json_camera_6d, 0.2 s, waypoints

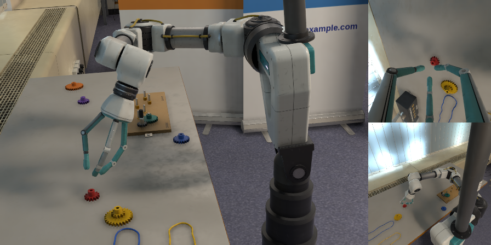R -228 120 1282, -37 92 13, 89 40 -24, 31, tips 0 -22 199, 19 10 199, -18 11 199. Base. Camera 720, -5 -90 -42
{"arm": {"position": [-0.228, 0.120, 1.282], "rotation": [0.269, -0.028, 0.963, 0.888, 0.395, -0.237], "gripper": 0.031, "thumb": [0.000, -0.022, 0.199], "index": [0.019, 0.010, 0.199], "middle": [-0.018, 0.011, 0.199]}, "base": [0.000, 0.000, 0.000]}

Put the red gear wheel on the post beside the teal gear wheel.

{"arm": {"position": [-0.228, 0.118, 1.287], "rotation": [0.270, -0.024, 0.963, 0.888, 0.393, -0.239], "gripper": 0.031, "thumb": [0.000, -0.022, 0.199], "index": [0.018, 0.010, 0.199], "middle": [-0.018, 0.010, 0.199]}, "base": [0.000, -0.002, 0.000]}
